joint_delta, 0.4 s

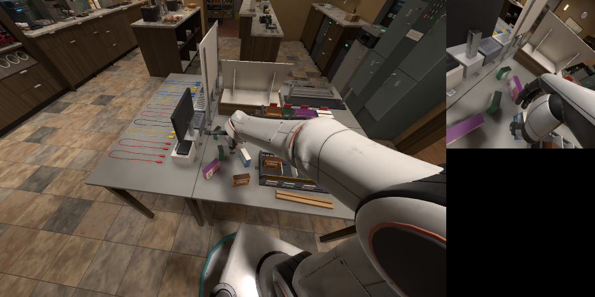R joints -44 2 123 -44 31 47, 472 345 131, -2 0 -100, 96 29 -2, 44, tips 21 34 177, 34 99 178, 9 99 177, -14 57 94, -30 55 85. Torso joints 447. Base. Camera 10 191 712, 58 26 -77, 41 -91 0

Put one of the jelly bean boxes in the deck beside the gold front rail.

R502498502503498497501t500500500i500500500m500500500r500501499l500500500 B490534500
